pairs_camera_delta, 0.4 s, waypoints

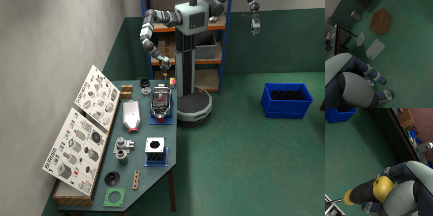R 18 -281 1682, 7 80 60, 100 -3 -9, 22, tips 12 20 104, 20 58 106, 5 52 104, -8 36 47. L 721 -585 1887, 8 72 69, -8 -69 72, 5, tips 13 -26 104, 13 -52 106, 5 -36 63, -9 -34 56. Base. Camera 2060, -7 -73 -68

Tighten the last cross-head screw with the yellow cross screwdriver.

R: position x=-1 y=-1 z=+0 grip=-15 thumb thumb_x=+2 thumb_y=+21 thumb_z=-7 index index_x=-3 index_y=-17 index_z=-5 middle middle_x=+0 middle_y=-4 middle_z=-2 ring ring_x=+0 ring_y=+0 ring_z=+0 | L: position x=+0 y=+0 z=+0 grip=+1 thumb thumb_x=+0 thumb_y=+1 thumb_z=+1 index index_x=+0 index_y=+0 index_z=+0 middle middle_x=+0 middle_y=+0 middle_z=+0 ring ring_x=+0 ring_y=+0 ring_z=+0 | base forward=+0 left=+0 turn_left=+0.0
